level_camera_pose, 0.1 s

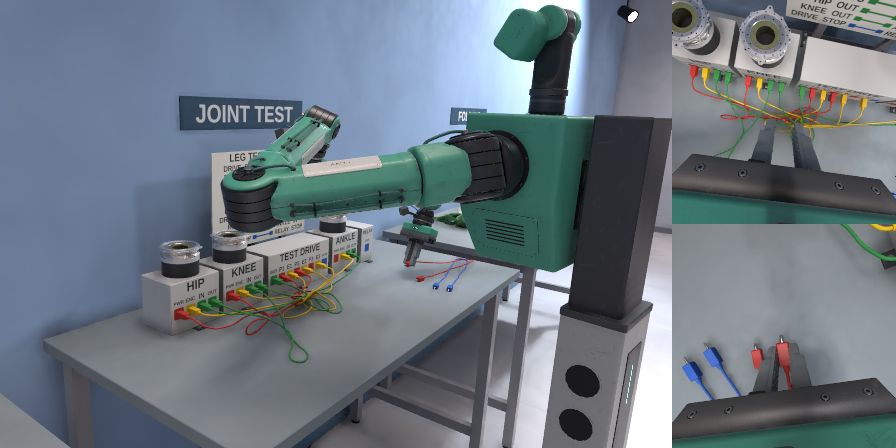R 255 483 1618, -28 92 -27, -68 1 73, 14. L -98 242 1292, -31 93 22, 58 1 81, 22. Camera 537, 1 22 97, 100 -4 0
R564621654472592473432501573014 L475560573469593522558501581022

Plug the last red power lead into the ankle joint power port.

R556614652467593482453501588000 L476560573
